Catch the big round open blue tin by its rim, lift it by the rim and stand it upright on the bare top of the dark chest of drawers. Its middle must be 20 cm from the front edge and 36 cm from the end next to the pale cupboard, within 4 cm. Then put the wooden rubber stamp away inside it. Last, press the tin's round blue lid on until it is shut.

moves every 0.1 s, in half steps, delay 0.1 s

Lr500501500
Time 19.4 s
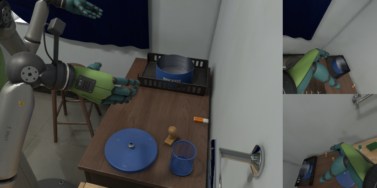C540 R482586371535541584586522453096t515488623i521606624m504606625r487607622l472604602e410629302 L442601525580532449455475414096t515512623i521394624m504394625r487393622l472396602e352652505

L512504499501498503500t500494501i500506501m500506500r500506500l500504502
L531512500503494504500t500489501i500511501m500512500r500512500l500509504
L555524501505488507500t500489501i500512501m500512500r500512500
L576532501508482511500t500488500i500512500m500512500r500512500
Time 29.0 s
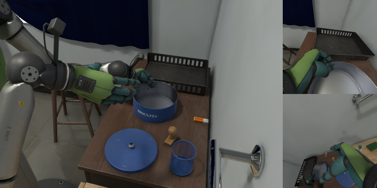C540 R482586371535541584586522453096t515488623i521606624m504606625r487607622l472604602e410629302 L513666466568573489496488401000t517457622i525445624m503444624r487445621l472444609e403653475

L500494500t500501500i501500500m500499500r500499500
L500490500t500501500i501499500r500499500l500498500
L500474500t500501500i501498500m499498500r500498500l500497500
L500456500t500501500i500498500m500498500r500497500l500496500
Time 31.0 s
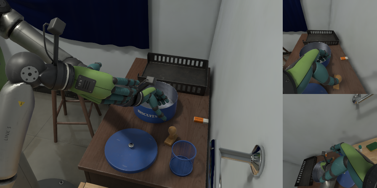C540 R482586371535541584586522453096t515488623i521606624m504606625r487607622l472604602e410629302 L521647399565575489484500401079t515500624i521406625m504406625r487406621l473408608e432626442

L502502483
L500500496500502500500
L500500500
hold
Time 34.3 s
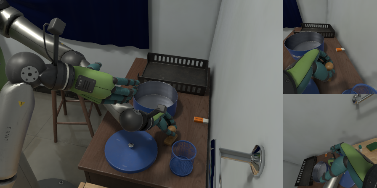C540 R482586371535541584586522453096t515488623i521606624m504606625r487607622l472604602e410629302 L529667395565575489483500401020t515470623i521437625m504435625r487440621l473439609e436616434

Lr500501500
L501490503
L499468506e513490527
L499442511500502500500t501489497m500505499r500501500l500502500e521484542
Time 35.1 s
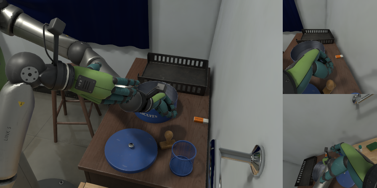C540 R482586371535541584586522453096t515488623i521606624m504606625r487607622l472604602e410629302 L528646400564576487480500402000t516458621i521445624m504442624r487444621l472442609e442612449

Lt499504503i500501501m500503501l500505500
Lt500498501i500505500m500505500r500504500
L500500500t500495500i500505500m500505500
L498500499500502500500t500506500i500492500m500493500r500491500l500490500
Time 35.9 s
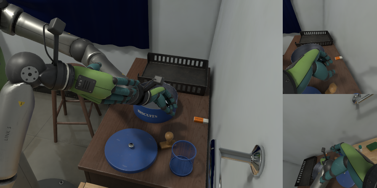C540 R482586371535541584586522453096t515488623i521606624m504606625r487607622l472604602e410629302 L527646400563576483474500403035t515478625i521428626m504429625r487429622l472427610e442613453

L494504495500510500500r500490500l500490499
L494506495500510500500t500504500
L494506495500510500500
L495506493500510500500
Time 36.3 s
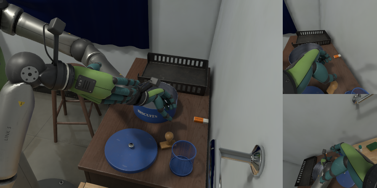C540 R482586371535541584586522453096t515488623i521606624m504606625r487607622l472604602e410629302 L526647398562576478467500406052t515487624i521420625m504420625r487420621l472418609e441614456

L494506495500510500500
L494506495500512500500
L492506494500512500500
L494506495500510500500
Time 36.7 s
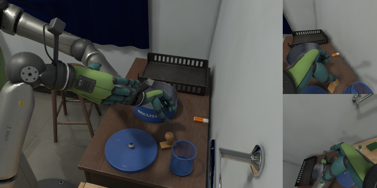C540 R482586371535541584586522453096t515488623i521606624m504606625r487607622l472604602e410629302 L524648397560576473459500409052t515487624i521420625m504420625r487420621l472417609e441616459

L494506495500510500500
L495506493500510500500
L495506493500510500500
L494506495500510500500
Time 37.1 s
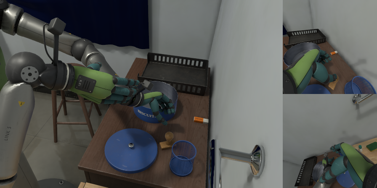C540 R482586371535541584586522453096t515488623i521606624m504606625r487607622l472604602e410629302 L523650395558576469452500412052t515487624i521420625m504420625r487420621l472417609e440617461

L493506496500510500500
L494506495500510500500e502498514
L495506493500510500500
L495504493500510500500
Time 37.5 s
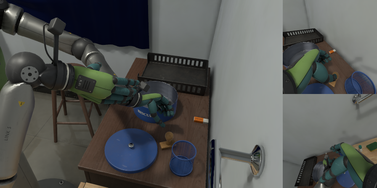C540 R482586371535541584586522453096t515488623i521606624m504606625r487607622l472604602e410629302 L521651394555576465446500416052t515487624i521420625m504420625r487420621l472417609e440617464

L496506495500510500500
L496504498500508500500
hold
hold
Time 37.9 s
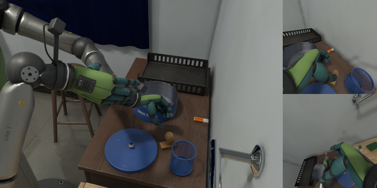C540 R482586371535541584586522453096t515488623i521606624m504606625r487607622l472604602e410629302 L520652393553576462441500419052t515487624i521420625m504420625r487420621l472417609e440617466

hold
L505520489t500499500m500501500
L510540480
L516556477
L519560480
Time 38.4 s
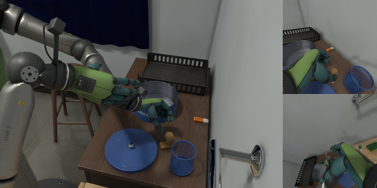C540 R482586371535541584586522453096t515488623i521606624m504606625r487607622l472604602e410629302 L522657390553576462441500419051t515486624i521420625m504420625r487420621l472417609e439620461

L514550485e496508469
L512534490
L506516496
hold
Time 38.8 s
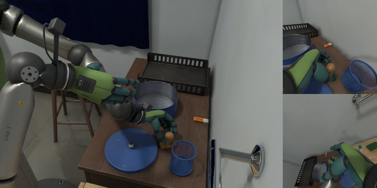C540 R482586371535541584586522453096t515488623i521606624m504606625r487607622l472604602e410629302 L525667387553576462441500419051t515486624i521420625m504420625r487420621l472417609e438621456

hold
hold
Lt500495500i500505500m500505500r500505500l500507500
hold
Lt500495500i500505500m500505500r500505500l500507500
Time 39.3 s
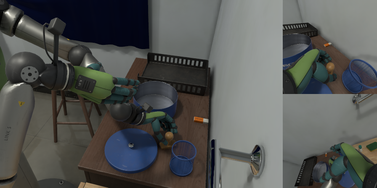C540 R482586371535541584586522453096t515488623i521606624m504606625r487607622l472604602e410629302 L525667387553576462442500419047t515484625i521422625m504423625r487422622l472421609e438621456

Lt500496500i500505500m500505500r500505500l501507500
Lt500496500i500504500m500505500r500505500l501506500
Lt500496500i500504500m500505500r500505500l500506500
Lt500496500i500504500m500505500r500505500l500505500
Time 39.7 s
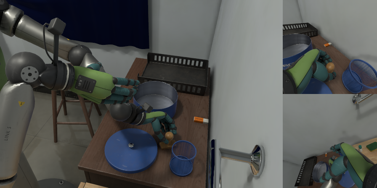C540 R482586371535541584586522453096t515488623i521606624m504606625r487607622l472604602e410629302 L525667387553576462442500419035t515479625i521428625m504429625r487428622l473429609e438621456

Lt500495500i500504500m500505500r500505500l500505500
Lt500495500i500504500m500505500r500505500l500505500
Lt500495500i500504500m500505500r500505500l500504500
Lt499500500i500504500m500501500r500505500l500504500
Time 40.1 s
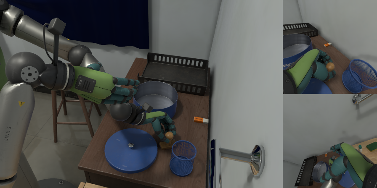C540 R482586371535541584586522453096t515488623i521606624m504606625r487607622l472604602e410629302 L525667387553576462442500419026t515475625i521433625m504434626r487434622l472436609e438621456

Li500505500r500505500l500504500
Lt500492498i500502499m500503499l500501500
Lt501484496i500504498m500505498
hold
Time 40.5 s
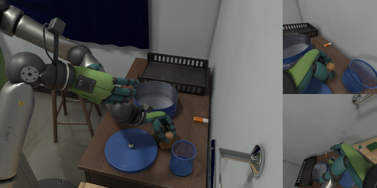C540 R482586371535541584586522453096t515488623i521606624m504606625r487607622l472604602e410629302 L525667387553576462442500419024t515474625i521435625m504435626r487440622l472439609e438621456

Li499505499
Lt501489497i499506499
Lm501506498
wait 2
L500482504
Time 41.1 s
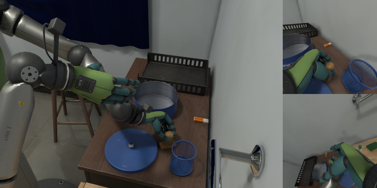C540 R482586371535541584586522453096t515488623i521606624m504606625r487607622l472604602e410629302 L525667387553576462442500419022t515472624i521434625m504435626r487440622l472438609e438621456

L500458509
L501432516500498500500
L498418521e518470531
L496410529500498500500e518464540
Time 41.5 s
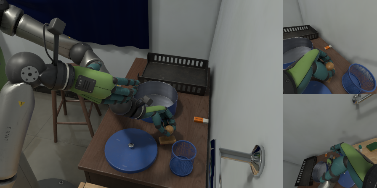C540 R482586371535541584586522453096t515488623i521606624m504606625r487607622l472604602e410629302 L525657390554575462442500418021t516471624i521435625m504435625r487440622l472438609e440617461

L496412538500498500500t500488497i500506498e513468545
L494434560500498500500t500487497i500507498m500506498e506478559
L492462581499498502500t501485496i500508498m500507498e495490576
L492482595500498500500e486498585
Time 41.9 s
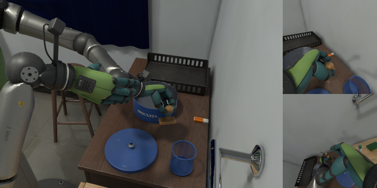C540 R482586371535541584586522453096t515488623i521606624m504606625r487607622l472604602e410629302 L524641401554575463444500417020t516470624i521435625m504435625r487440622l472438609e441612474

L490496598500498500500t500488497i499507498r500501500l500501500e479502586
L491502597500498500500t500490498i499506499m501506498e473500583
L492504595500498500500e471498579
L492502586500498500500e472498569
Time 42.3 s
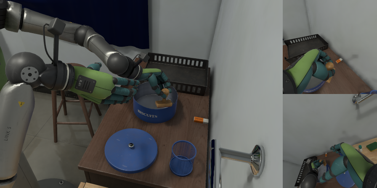C540 R482586371535541584586522453096t515488623i521606624m504606625r487607622l472604602e410629302 L522639422555576464445500417020t516471624i521435625m504436626r487441622l472439609e436612492

L494500569i500506498m500506498e475496554
L494502551e480496539
L497502532
L499500515500498500500
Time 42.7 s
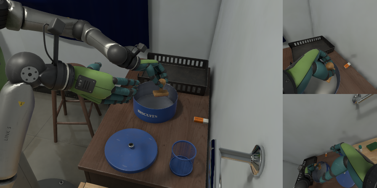C540 R482586371535541584586522453096t515488623i521606624m504606625r487607622l472604602e410629302 L521640436555575464445500416020t516471624i521436625m504436626r487441622l472439609e431612502

hold
hold
L500520500
L500542500
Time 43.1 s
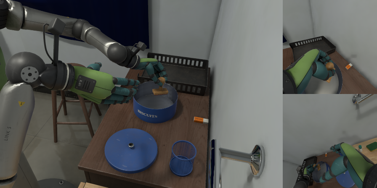C540 R482586371535541584586522453096t515488623i521606624m504606625r487607622l472604602e410629302 L521640437556575465446500416020t516471624i521436625m504436626r487441622l472439609e431613502

L500564500
L500576500e489524495
L500574500
L500562500t500489497
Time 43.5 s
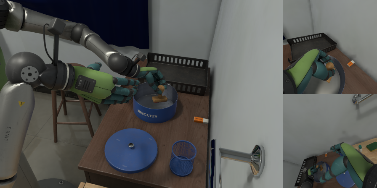C540 R482586371535541584586522453096t515488623i521606624m504606625r487607622l472604602e410629302 L521654437555576465446500416020t516471624i521436625m504436626r487441622l472439609e429618500

L500546500
L500534500
L499526502t500490497
L499520502
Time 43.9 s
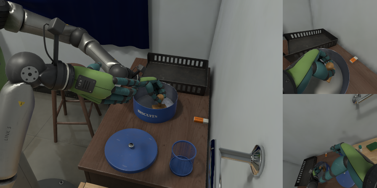C540 R482586371535541584586522453096t515488623i521606624m504606625r487607622l472604602e410629302 L521664437555575465446500416020t516471624i521435625m504436626r487441622l472439609e427622499

L500512500
hold
hold
hold
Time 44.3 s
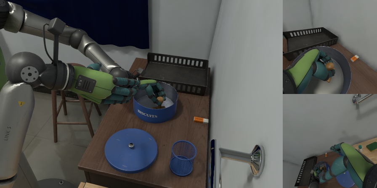C540 R482586371535541584586522453096t515488623i521606624m504606625r487607622l472604602e410629302 L521666437556575465446500416020t516471624i521436625m504436626r487441622l472439609e427622498

Rm500499500
Ri498500500m500485500r500492501l500499501
Ri496500500m500453485r500462496l502480507
Ri495500500m501445465r502437471l505448498
Rm502457453r502446450l507437471
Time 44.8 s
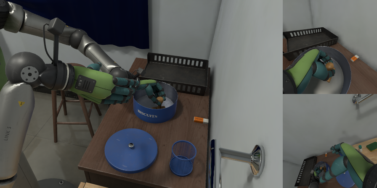C540 R482586371535541584586522453086t515488623i518605624m504573619r487582621l473593607e410629302 L521666437556575465446500416020t515471624i521436625m504436626r487441622l472439609e427622498

Ri498500500m502482464r502473451l505458452
Rr501495472
Rm501499494l501500484
Rl501500498
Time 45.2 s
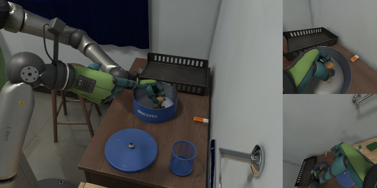C540 R482586371535541584586522453072t515488623i516605624m506544576r490540568l478539563e410629302 L521666437555575465446500416020t515471624i521436625m504436626r487441622l472439609e427622498

R499512502497502501500t500505501i499495501r500500498l500500497 L500500500t500495499i500503499m500503499
R500534504495504502500t500511501i499489501 L500498500t499500500i500501500m500501500
R502560510489508503500t500512501i500488501r500500499 L500494500t500501500i500499500m500499500r500499500l500499500
R503582513485514503500t500513500i500487500 L502492501t500501500i500498500m500498500r500498500l500498500
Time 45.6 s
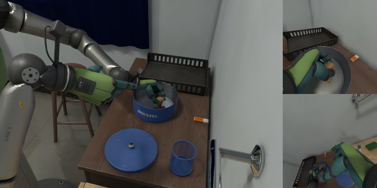C540 R482591371537544582584522451060t515495624i515597625m506544575r490540566l478539560e407631303 L520666437555575465446500416022t515473624i522435625m504436626r487441622l472439609e427622499

R501598516482516504500t500512500i500494500 L499480502t500501500i500497500m500497500r500497500l500497500e505486507
R501604516479516505500t500512501i500488501m500500499r500500499l501500499 L496460503t500502500i500497500m500497500r500496500l500496500
R501604516479516505500t500503500i500497500m500499500r500501500l501500500 L495434506t500508500i500491500m500490499r500487500l500489501
R501604516479516505500t500509500i501491500m500500499e476528517 L489412508t500510500i500490500m501487499r500488500l500487501
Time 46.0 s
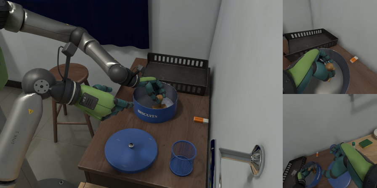C540 R483612374544556571577517439039t515510625i515584626m506544574r490540566l479539559e401639306 L520659437555575465446500416028t515475624i522432625m504432626r487437622l472435609e428619501

R501606516479518505500t501522497i502480497m500500497r500501498l500501498e478528520 L477406522t500508500m500491499r500488500l500487500
R502604514481518506500t500499500i500501500m499500500r500499500l500500501e480528526 L460424547498498499500m500497500r500493500
R503604517481516506500m500500501r500499501l500500501e483528529 L447444569i499499500m500501500
R502604519479516505500e485526533 L437464580498496499500
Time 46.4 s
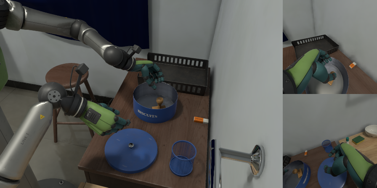C540 R484636377549567556568510427025t516519624i516575625m506544573r490540565l479539559e397645311 L514641445556575465447500415046t515483624i522423625m504422625r487423622l472421609e423612513

R501598516480516503500e487524534 L432476584499496497500
R502588514482514504500e490522533 L431480586499496497500
R502568510487510504500e494516529 L430480588498496499500
R501546507492508503500e496510521 L432482584498496499500
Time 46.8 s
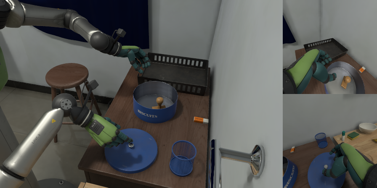C540 R484656380552576540560502420039t515510625i515584625m506544574r490540566l479539560e395649318 L499635463559573466450500414046t515484624i521423625m504422625r487422622l472420609e408605530

R500528504495504502500 L431480586499496497500
R501510503497502501500 L431480586499496497500
L431478586498496499500
L431478586498496499500
